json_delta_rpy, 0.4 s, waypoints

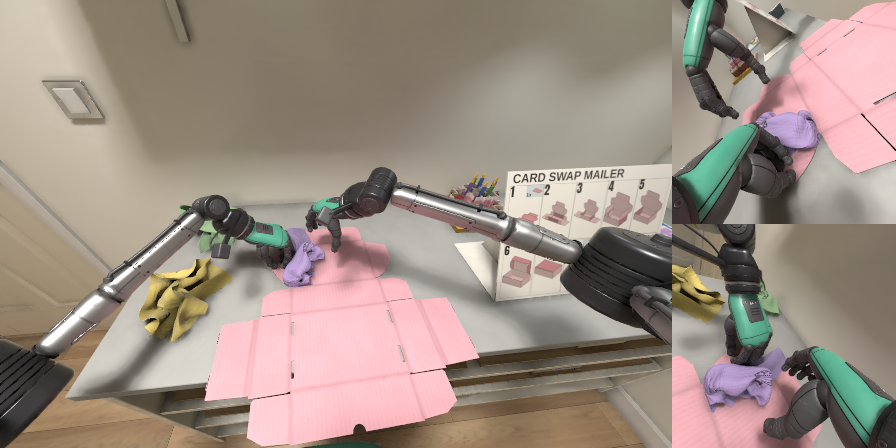R 549 -22 96, 3 11 -99, 81 58 9, 73, tips 15 3 124, 21 90 125, 4 91 125, -13 91 122, -28 93 108. L 538 96 18, 1 0 -100, -19 98 0, 6, tips 16 -35 125, 21 -56 125, 4 -57 125, -13 -57 122, -27 -60 109. Base. Head -6 33. Camera 147 -9 489, 75 -8 -66, -10 -99 1

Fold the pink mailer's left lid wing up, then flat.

{"right": {"position": {"x": 4.0, "y": 3.3, "z": 0.2}, "rotation": {"roll": 0.6, "pitch": -0.4, "yaw": 2.0}, "thumb": {"thumb_x": 0.1, "thumb_y": 0.1, "thumb_z": -0.3}, "index": {"index_x": 0.0, "index_y": 0.1, "index_z": 0.0}, "middle": {"middle_x": 0.0, "middle_y": -0.1, "middle_z": 0.0}, "ring": {"ring_x": 0.0, "ring_y": 0.1, "ring_z": 0.0}, "little": {"little_x": 0.1, "little_y": 0.0, "little_z": 0.0}}, "left": {"position": {"x": -0.1, "y": 0.6, "z": -15.2}, "rotation": {"roll": 0.1, "pitch": 0.3, "yaw": -0.2}, "grip": 0.02, "thumb": {"thumb_x": -3.9, "thumb_y": -5.5, "thumb_z": -1.7}, "index": {"index_x": 0.0, "index_y": -4.0, "index_z": 1.0}, "middle": {"middle_x": 0.8, "middle_y": 0.0, "middle_z": 0.0}, "ring": {"ring_x": 0.3, "ring_y": -0.6, "ring_z": -0.1}, "little": {"little_x": 0.0, "little_y": -0.1, "little_z": 0.0}}, "base": {"forward": -0.1, "left": 0.1, "turn_left": 0.0}, "head": {"pan": 0.1, "tilt": 0.0}}
